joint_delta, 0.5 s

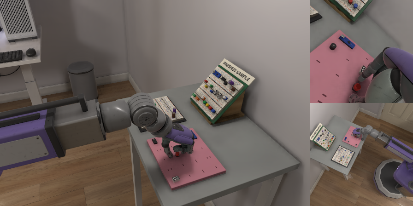R joints -11 95 78 4 -58 -7, 698 154 828, 0 0 -100, 96 29 0, 11, tips 15 26 122, 15 69 123, 6 36 87, -8 31 78, -18 32 70. Torso joints 480. Camera 597 -387 1379, 5 83 -56, 100 -7 -1

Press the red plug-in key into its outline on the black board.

R499500501499500501490t500508500i501495499m500500500r500500499l500500501
